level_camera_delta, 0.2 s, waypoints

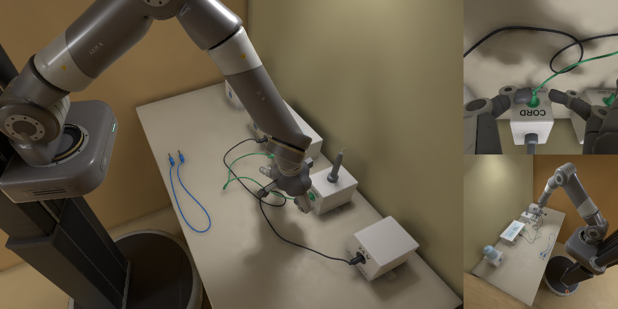R 159 734 521, 18 97 18, -46 -8 88, 24, tips 0 -25 158, 30 124 157, 0 23 160, -30 121 160. Base. Camera 816, -3 72 69, 100 3 0

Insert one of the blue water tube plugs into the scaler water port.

R453486510501486500501t500500500i500500500m500501500r500504496 B500500500
